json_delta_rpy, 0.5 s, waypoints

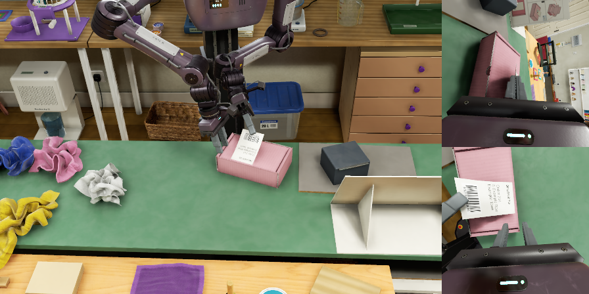R 477 -103 112, 18 20 -96, 81 -59 3, 30. L 435 8 119, 88 15 -44, 47 -33 82, 0. Base. Camera 1749 -279 1203, -75 10 -65, 18 98 -5

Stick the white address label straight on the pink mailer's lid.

{"right": {"position": {"x": 18.3, "y": 73.4, "z": -22.8}, "rotation": {"roll": -0.4, "pitch": -0.1, "yaw": 0.5}}, "left": {"position": {"x": -6.7, "y": 6.5, "z": -24.7}, "rotation": {"roll": 0.0, "pitch": 0.1, "yaw": 0.0}}, "base": {"forward": 0.0, "left": 0.2, "turn_left": 0.0}}
